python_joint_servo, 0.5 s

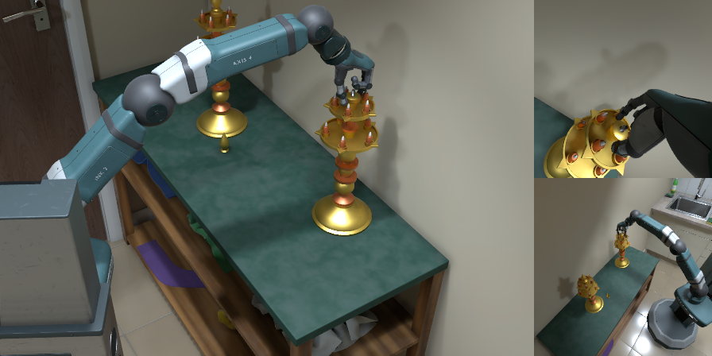R joints 68 39 43 61 0, 338 -645 365, 0 0 -100, 37 -93 0, 20, tips 7 22 124, 24 71 125, 6 44 70. Torso joints 485. Base. Camera -988 -404 1253, 76 -3 -65, -4 -100 0
arm.servo_j([1.186, 0.682, 0.754, 1.062, 0.002])
arm.gripper.move(0.020)
arm.move_thumb(0.007, 0.022, 0.124)
arm.move_index(0.024, 0.071, 0.125)
arm.move_middle(0.006, 0.044, 0.070)
torso.move(0.485)
base.move(0.000, 0.000, 0.000)

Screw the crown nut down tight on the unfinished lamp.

arm.servo_j([1.186, 0.683, 0.752, 1.063, 0.003])
arm.gripper.move(0.000)
arm.move_thumb(0.010, 0.044, 0.123)
arm.move_index(0.025, 0.049, 0.122)
